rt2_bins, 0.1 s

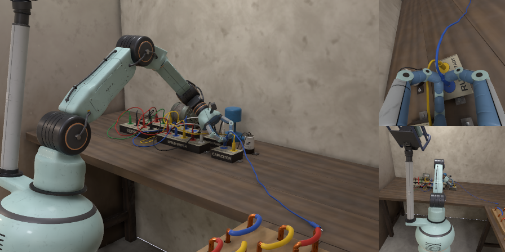R 561 -160 66, 1 -78 -62, -59 49 -64, 6, tips 0 -10 130, 12 8 132, -9 -2 130. Base. Camera -723 -1105 560, 72 64 -26, 66 -75 -1

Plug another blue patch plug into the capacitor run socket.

0 128 130 128 129 129 127 255 128 128 128 128 128 128 128 128 128 128 128 128
